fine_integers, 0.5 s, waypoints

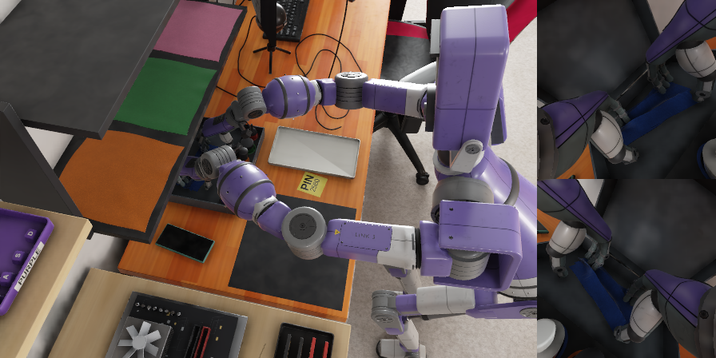R 727 -138 24, 3 4 -100, 99 10 3, 48, tips 15 16 124, 21 78 125, 4 79 126, -13 78 122. L 746 -14 24, 2 -4 -100, -95 31 -3, 48, tips 15 -15 124, 21 -78 125, 4 -78 125, -13 -79 121. Base. Camera 363 683 1128, 14 -56 -82, -97 -23 -1
72651,-13793,2380,-21008,-23309,-762,4770,1467,1553,12416,2119,7783,12534,372,7862,12551,-1268,7844,12200,74607,-1392,2428,18479,-25375,666,4774,1469,-1540,12416,2102,-7817,12540,415,-7811,12541,-1274,-7860,12149,0,0,0

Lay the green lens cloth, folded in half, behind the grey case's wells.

71678,-14641,8732,-20866,-24515,-2469,4818,1480,1545,12416,2116,7797,12532,376,7796,12548,-1265,7854,12197,72348,-1272,8840,19529,-25555,2524,4787,1477,-1526,12417,2098,-7826,12538,420,-7797,12537,-1270,-7870,12146,0,11,0
